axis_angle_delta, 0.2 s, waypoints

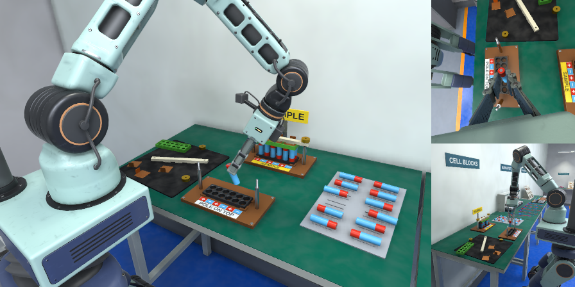R 379 -109 896, -14 47 -87, 96 29 1, 16. Base. Camera -180 -523 1300, 68 59 -44, 63 -78 -6

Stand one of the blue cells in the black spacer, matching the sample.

position: -1.7 3.7 -1.0; rotation: 0.93 0.32 0.19 13.1; gripper: 0.1
base: 0.0 0.0 0.0
